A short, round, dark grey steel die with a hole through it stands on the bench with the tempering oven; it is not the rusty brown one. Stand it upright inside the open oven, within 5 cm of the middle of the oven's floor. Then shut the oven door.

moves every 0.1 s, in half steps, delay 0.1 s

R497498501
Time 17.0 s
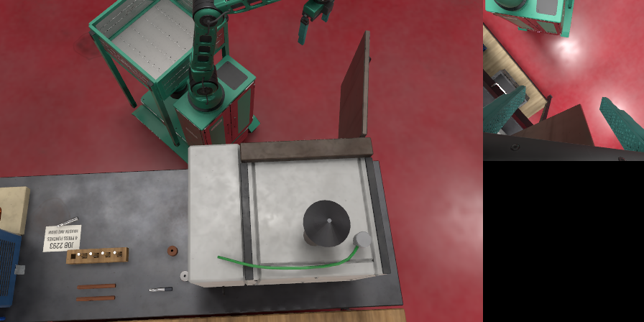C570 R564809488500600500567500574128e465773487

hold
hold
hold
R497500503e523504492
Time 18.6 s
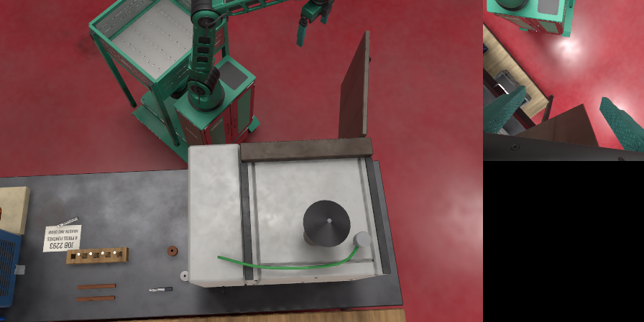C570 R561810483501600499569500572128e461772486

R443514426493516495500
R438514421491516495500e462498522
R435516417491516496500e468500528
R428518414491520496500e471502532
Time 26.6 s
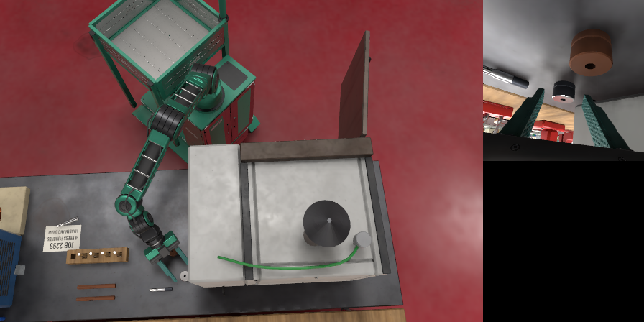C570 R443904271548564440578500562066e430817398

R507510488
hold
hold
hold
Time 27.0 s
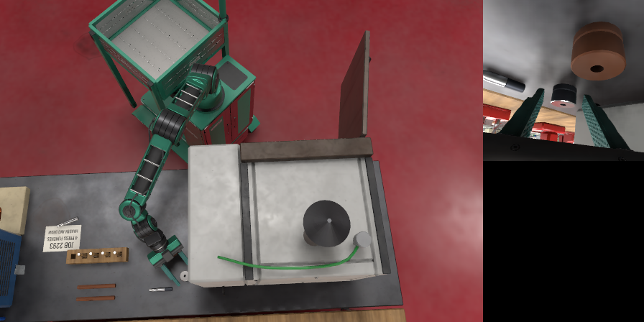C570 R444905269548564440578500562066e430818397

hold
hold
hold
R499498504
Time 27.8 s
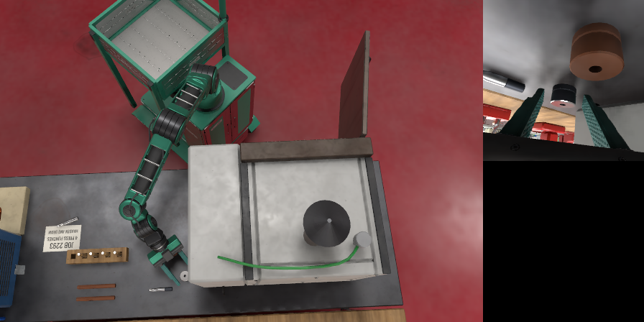C570 R444905269548564440579500562066e431818397

R497498501500502500460
R499496502500500500460
hold
hold
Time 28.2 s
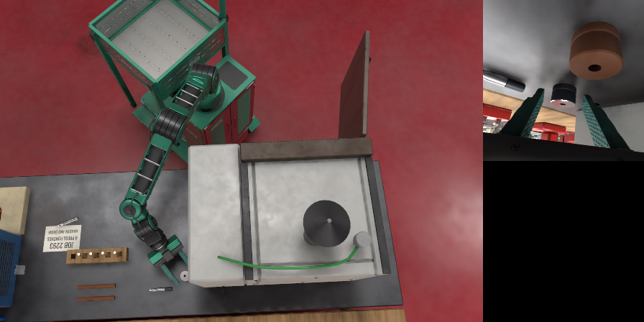C570 R444905269547564439579500561039e431817397

R497500501500500500461
hold
hold
hold
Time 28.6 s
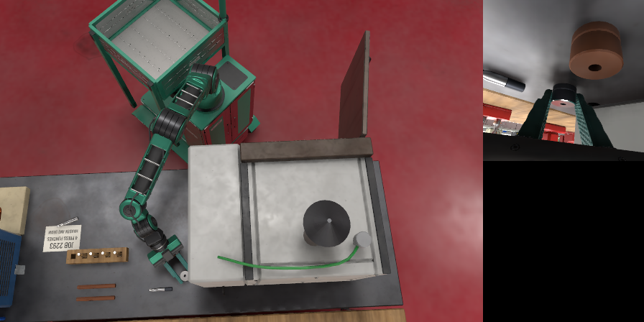C570 R444905269547564439579500561040e431817397

hold
hold
hold
R491476512
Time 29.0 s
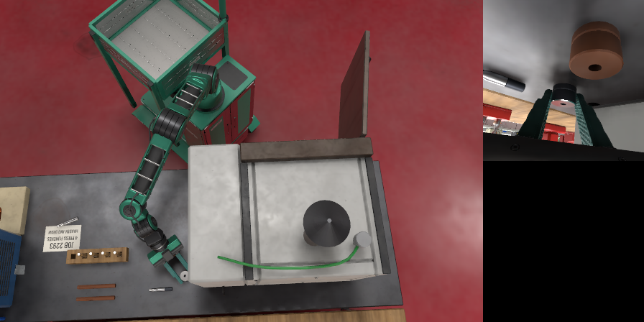C570 R444905269547564439579500561040e431817397

R482452523
R474426539
R473422554500502500500
R473418571500504500500
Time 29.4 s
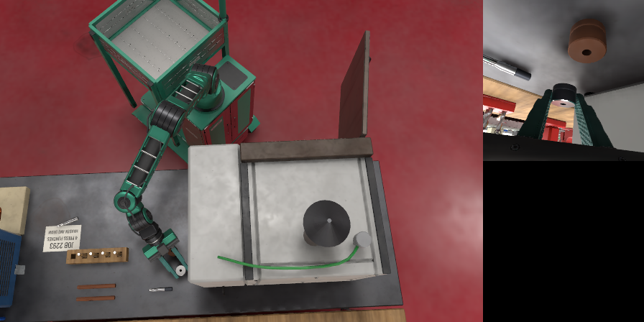C570 R439892277546564439580500560040e430808406

R476432579502506501500
R477444592504508501500
R482456598504510501500
R484462603504510501500
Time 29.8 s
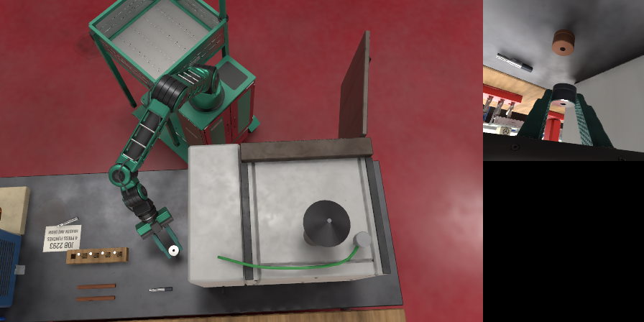C570 R434880296542565437583500555040e435792423

R484466608504512501500
R482468607506512502500
R483468605506510502500
R482468607506512502500
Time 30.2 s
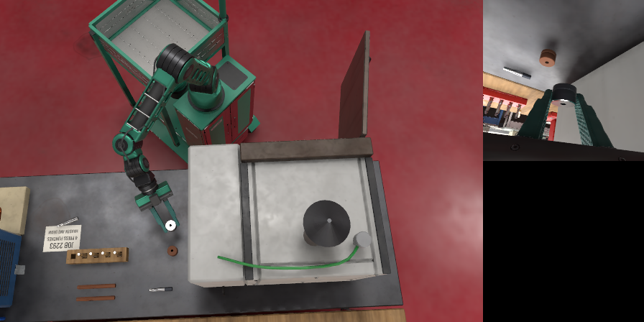C570 R431873319535568435588500547040e440780445

R482466607504512500500
R484466608504512500500
R483468605506512502500
R483468605506512502500
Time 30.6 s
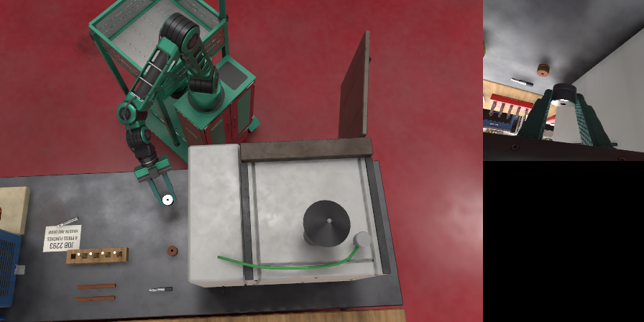C570 R428866342528570434592499538039e444773470

R483468605506512502500
R491468606504512501500
R498468604504512501500
R511472605504512501500
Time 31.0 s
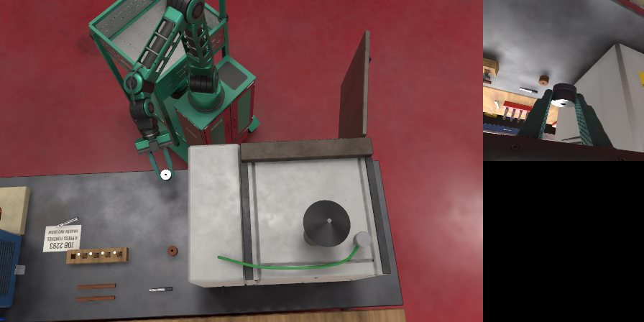C570 R426860365521571433596500530039e447773499

R526474604504512501500
R545480590502512501500
R562486579502512501500
R578492564499510502500e510536590
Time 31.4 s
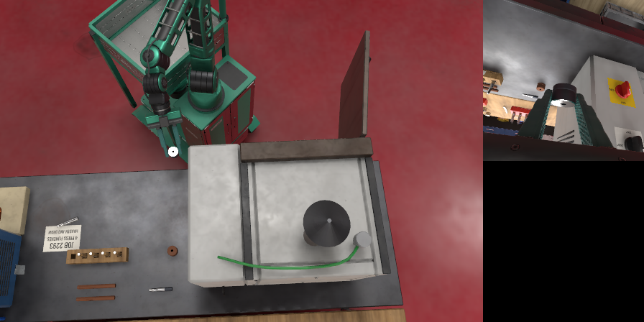C570 R436856385514572432598500520040e451780530

R592496550497508501500e494534571
R600502534498506499500
R605508523498504499500
R605512512498504499500e496496494
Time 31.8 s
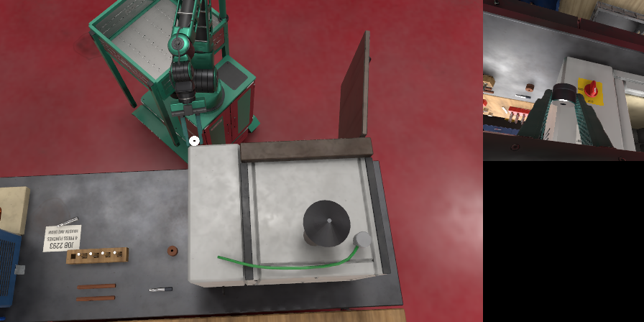C570 R458857393510571431599501515040e451788545

R602510507496502499500e493488478
R607510507496502499500
R605512506496502499500
R603512505496502499500
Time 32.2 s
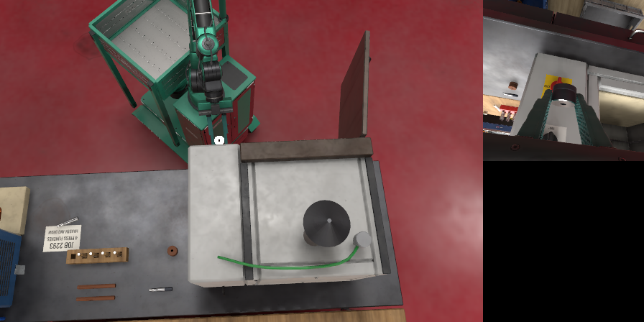C570 R482860394508570429599501512040e451788545

R605512506496502499500
R605512506496502499500
R605512506496502499500e538464423
R606510504496502499500e545462412
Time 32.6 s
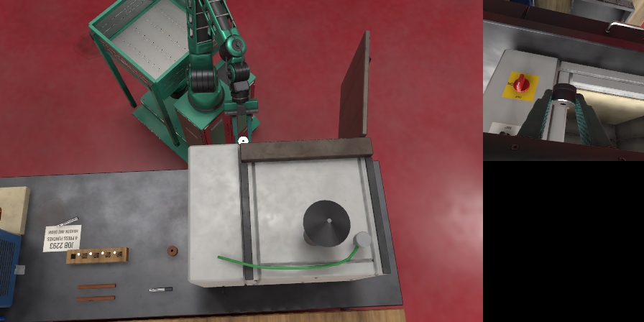C570 R506864395506568427600501509040e455784537

R602510503496502499500e544460401
R599512499496502499500e546460385
R589512496496502500500e547462372
R567508492496502500500e542470379
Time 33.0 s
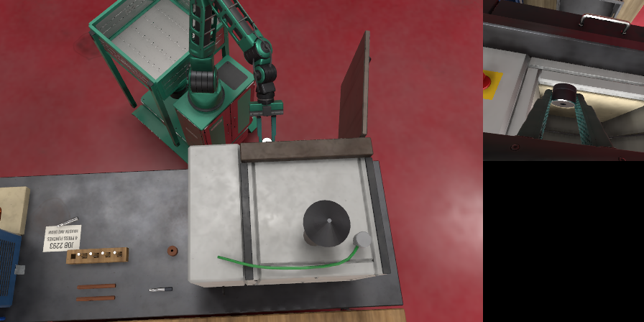C570 R528867395504566425600501507040e463778522

R545502489e537478398
R530498490e537486420
R528498489499500497500e545494438
R528496489e554502459
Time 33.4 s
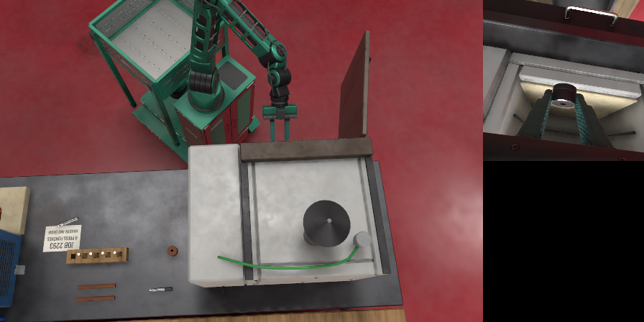C570 R538868391504565424600501506040e467775509

R530498484498500499500e579512485
R536504469498500499500e615530519
R537510454e645548536
R531508454e633548521
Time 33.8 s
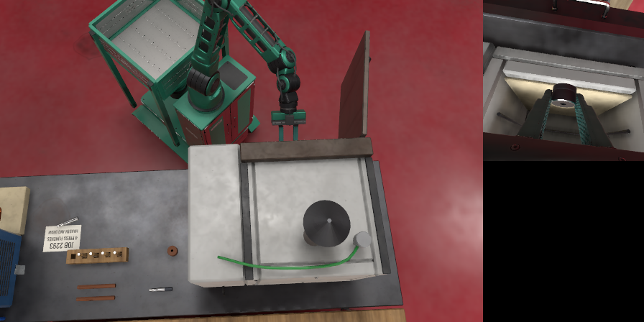C570 R547871384504564423600500505040e483779511

R517504462
R507498477
R498496493
hold
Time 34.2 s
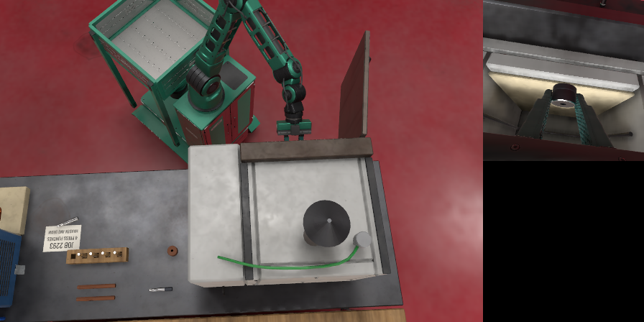C570 R549872377504564424600500506040e491782510

hold
hold
R499492504
R499492497
R499494476
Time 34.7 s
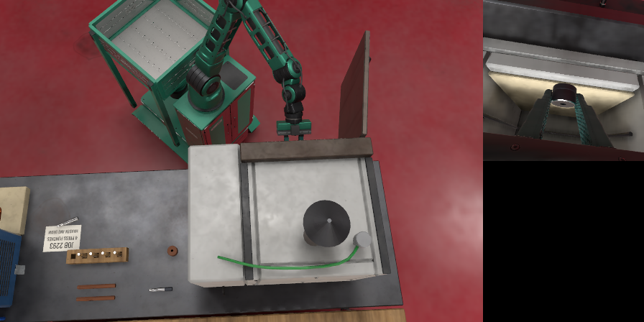C570 R550872377504564424600500506040e492782510

R499496452
R501496430
R503496415
R501498404498502499500
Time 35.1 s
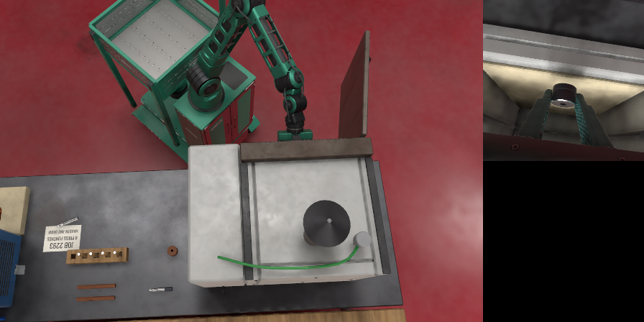C570 R551873361504564424600500506040e503785503

R501498404
R502500405e577542412
R501500404
R501502419
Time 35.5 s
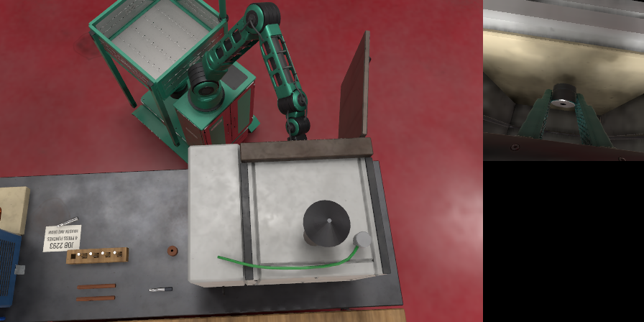C570 R551874340503564423600500504040e515791488

R502508434
R501516460
R498520482
R501516496
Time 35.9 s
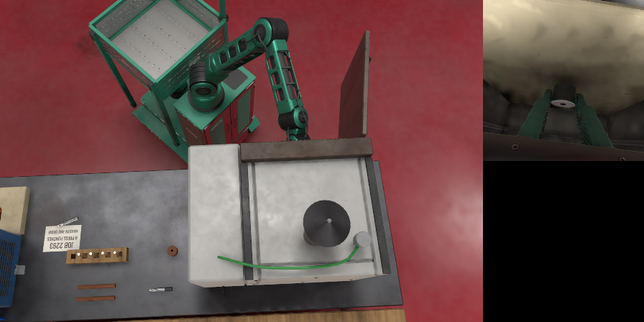C570 R552878329504564423600500505040e521796479

R499508502
hold
hold
R497494503
hold
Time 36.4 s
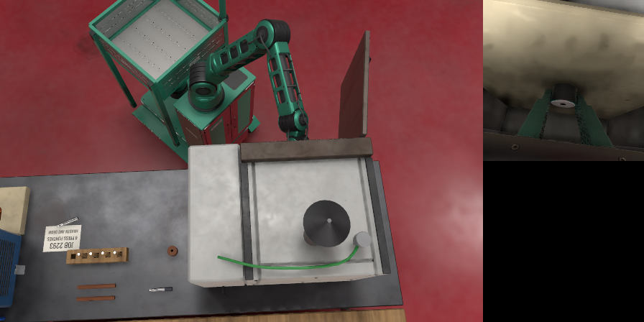C570 R552880329504564423600500505040e522797479

hold
hold
hold
R499492504
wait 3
R499496502
R499500502
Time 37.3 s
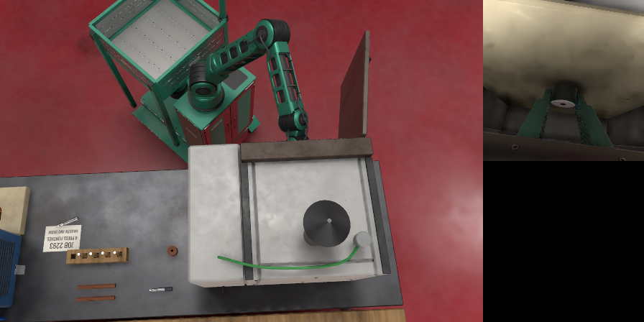C570 R552879329504564423600500505040e522797479

R497504501
R497504503
R497498503
hold
hold
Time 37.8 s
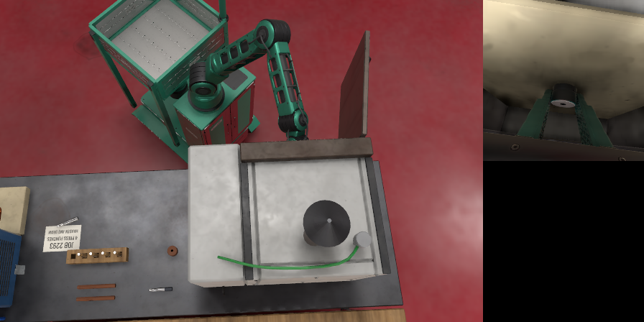C570 R552880329504564423600500505040e522797479

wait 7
R497500501500500500517
hold
hold
hold
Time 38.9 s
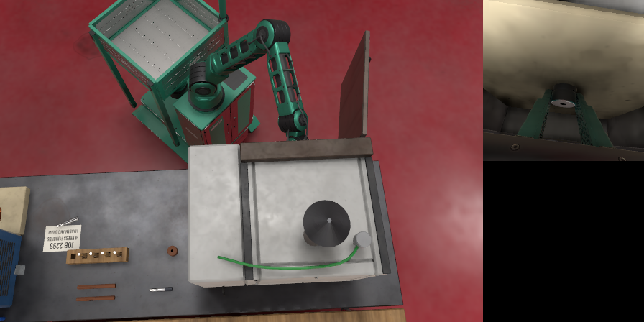C570 R552880329504564423600500505057e522797479

hold
R499494504
R499492508
R498484527
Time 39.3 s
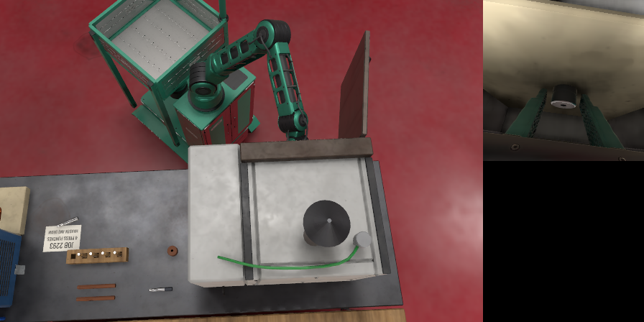C570 R552880329504564423600500505057e522797479

R498472551
R497460574
R494454588
R495456597
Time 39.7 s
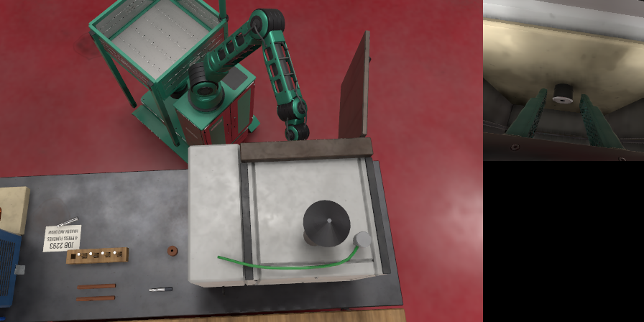C570 R551873344504564423600500505057e513790491

R494458605502500501500e459480555
R495462607e456482552
R494466609502502501500e459486551
R497470608
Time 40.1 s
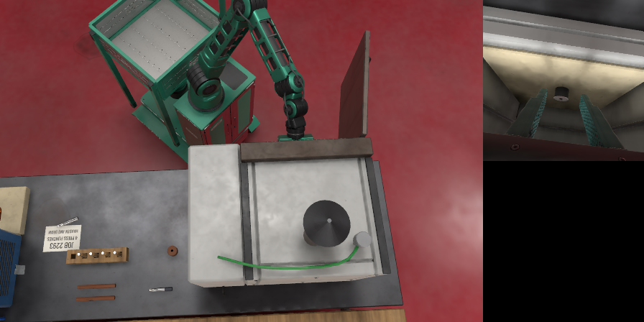C570 R550866366504565424600500505057e496783505

R498468606502500501500
R503460604504498501500
R508450606504496501500
R518444599504492501500
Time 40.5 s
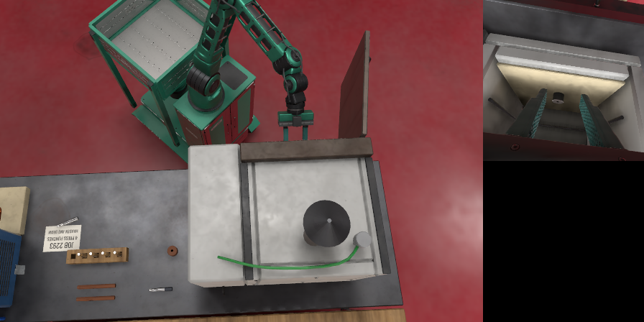C570 R551859388505567426600500507057e480779515

R525438591504490501500
R534432584503490503500
R540426580505488504500
R544424570506486502500
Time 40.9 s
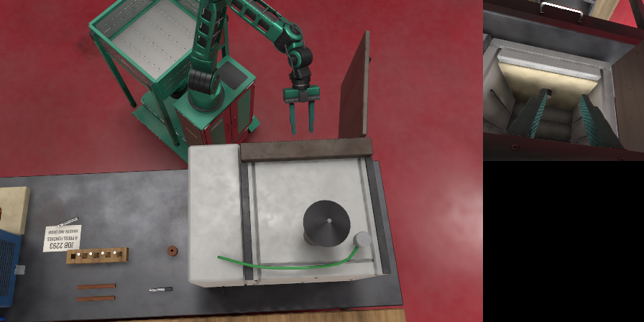C570 R559846406510570429599501516057e471779522

R546422565506484502500
R550420564506484502500
R550422560506484502500
R550422560506484502500
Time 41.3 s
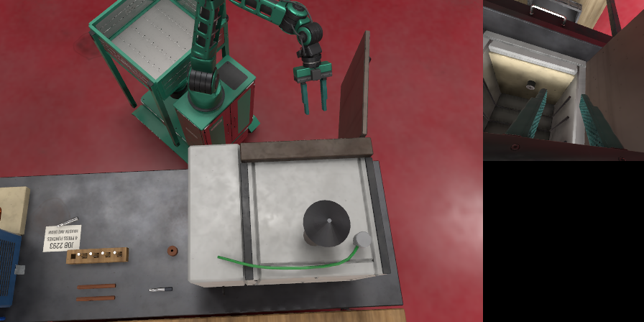C570 R570829420518573434596502528057e469779523

R547422561506484500500
R550422560506482500500
R550424560506482502500
R548426559506484502500
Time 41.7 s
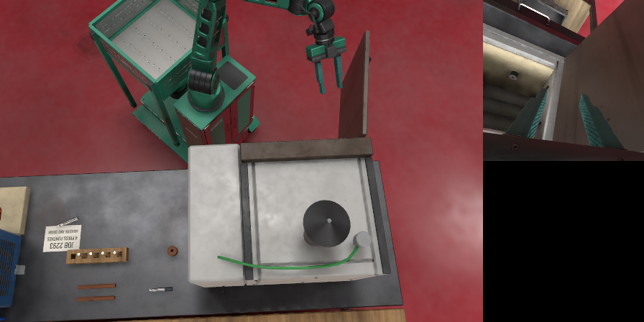C570 R582812432524577440592502540057e473779522

R547424561506484502500
R541432554506484500500
R537440549504486500500
R529452537504490500500
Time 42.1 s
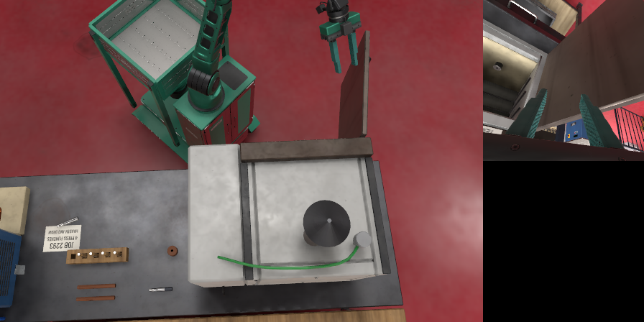C570 R592797444530579447587501550057e480780517

R521468529502492501500
R506484513
R499496508
hold
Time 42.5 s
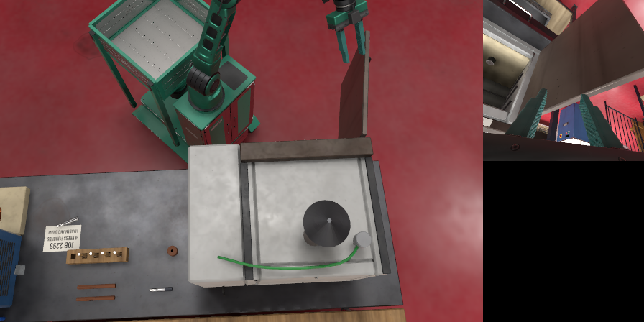C570 R595792448531580449585501553057e483780515

hold
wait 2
R494502504
hold
R495502502
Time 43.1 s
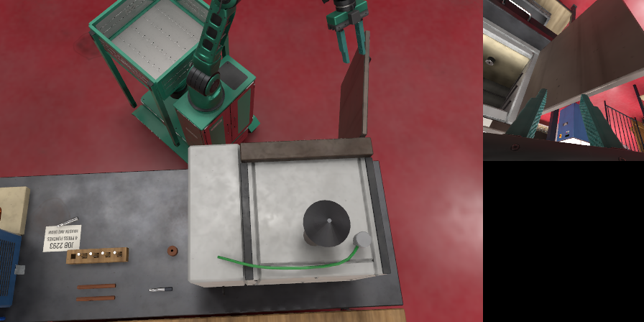C570 R595793448531580449585501553057e483780515

hold
hold
R494500504
R507500503500496500460
R534498500500490500460
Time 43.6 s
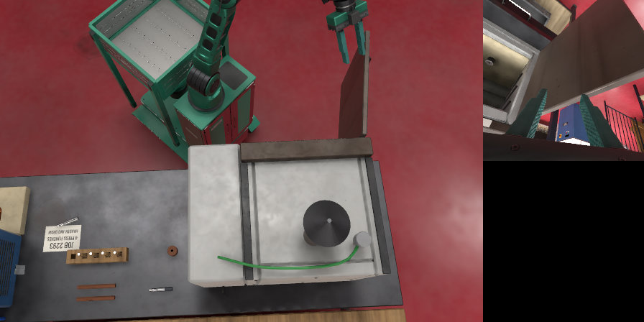C570 R596793448532580449585501553057e484780514

R556498498500486500460
R568498496501482498500
R574498496501478498474
R581504495501478498500
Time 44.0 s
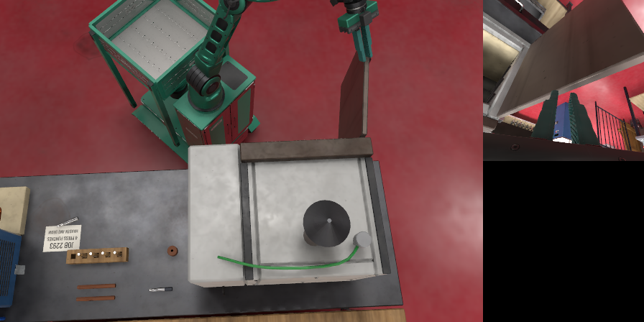C570 R610792447537580453578501562017e495782505

R590518494501476498500
R571542493501480496500
R537564499501488496500
R507572509499494497500
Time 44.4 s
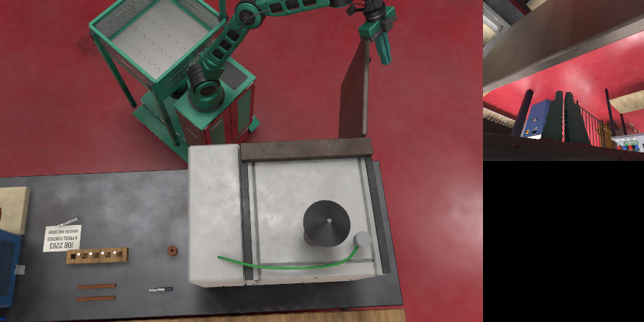C570 R626799445544580459568500573004e502785498

R483570511
R463546513498502499500
R448522512500506500500
R435504513500508500500
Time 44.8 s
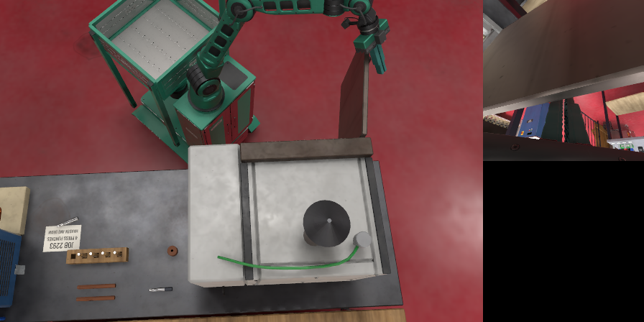C570 R623811446544580459568500573004e492781504

R420500512498512499500
R413498509498514499500e454486508
R412498505498514499500
R410496500498514499500
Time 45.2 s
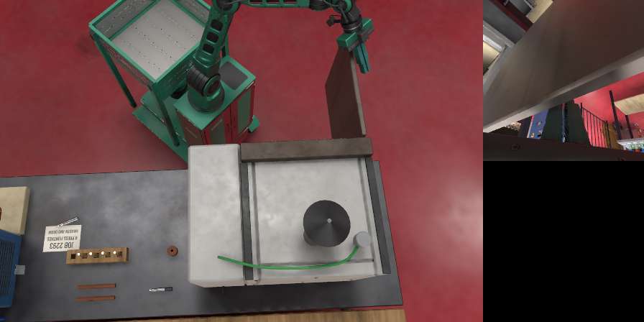C570 R606812447541580456574499567004e476777507

R413496499497514501500
R413494492497514501500
R420494491499514502500
R424494486499514502500
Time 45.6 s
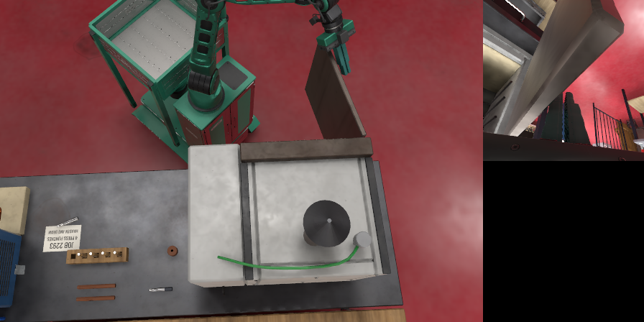C570 R589812444537579451580499560004e465774505

R430496486497512501500
R435496486497510501500e489496474
R439498485497510501500e493496474
R447498482498510499500e493498484
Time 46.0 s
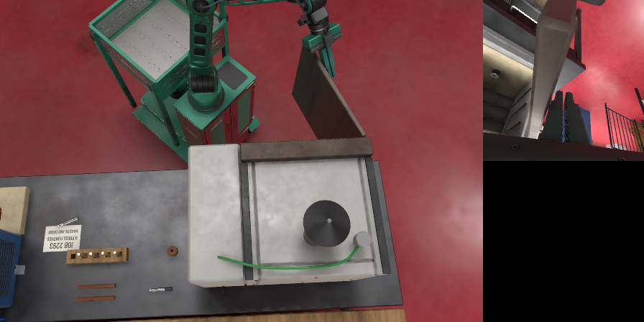C570 R576813440532579448585500553004e459773499

R450500485498508499500e492500499
R451502483499508502500e491500501
R448502478500508500500e491500501
R435502462498512499500
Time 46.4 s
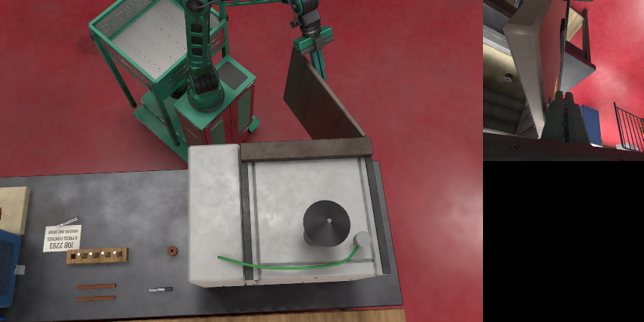C570 R568812436529579446588500548004e453773504

R421500450498516499500
R417500438498518499500
R423500434498518499500
R429500428500518500500
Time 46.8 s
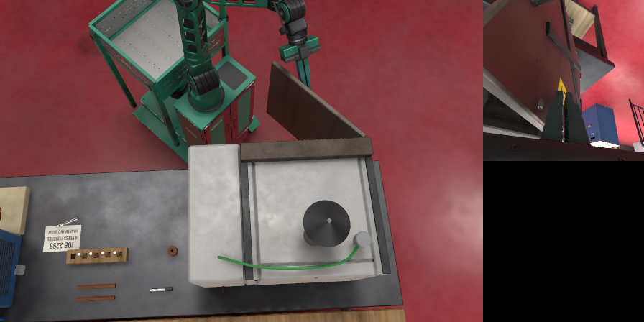C570 R552812424523578442593500537004e446774509

R436500426500518500500
R443500425497516501500
R450498429497514501500
R458500430498514499500
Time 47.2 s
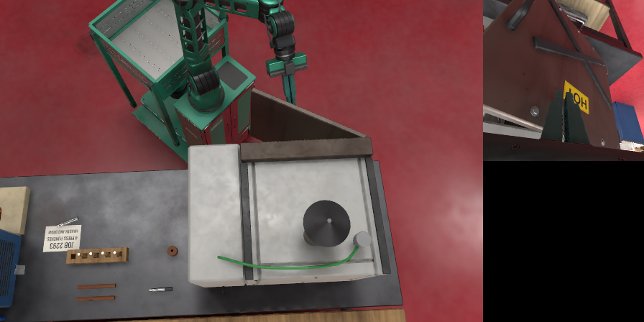C570 R539812407516578439597500526004e447774508

R466500433498514499500
R474498441497512501500
R475498441497512501500
R479498449498510499500
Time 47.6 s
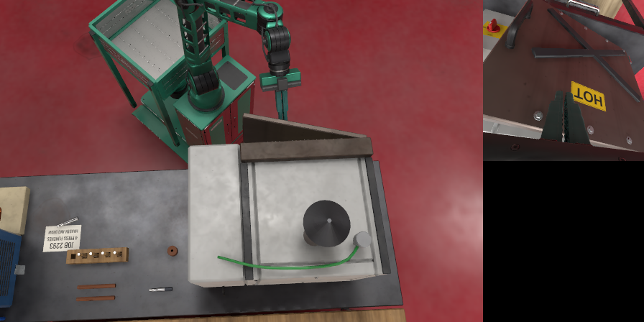C570 R533812393510578438599500516004e451773502

R483502455498510499500
R487500461498508499500
R488500463498508499500
R488498470498506499500
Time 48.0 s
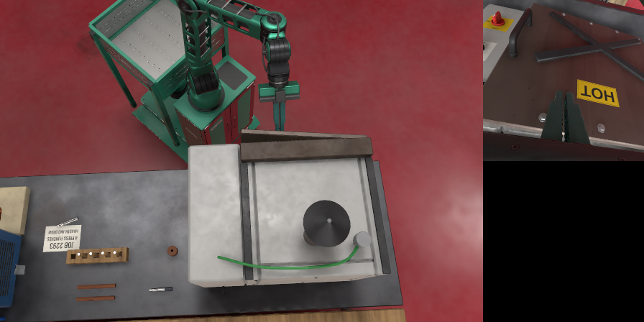C570 R530812383506577437600500509004e454772495

R493500474499504502500
R495500481499504502500
R495502485
R494498493
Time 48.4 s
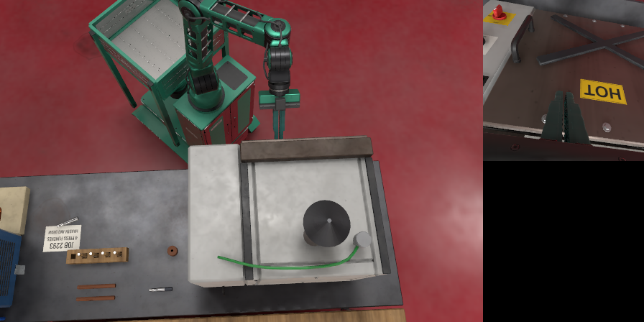C570 R530812377503577436600500506004e457772490

R494500498
hold
hold
R494494521498500499540
R492490548498500499540
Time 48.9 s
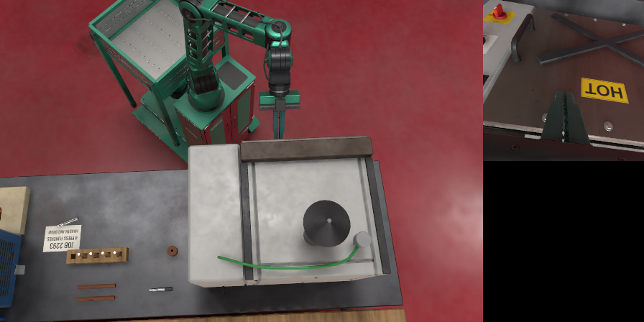C570 R529812378503577436600500505004e456772491

R494484577498500499540
R492482587500500500540
R493480591500500500540
R493484585500500500540
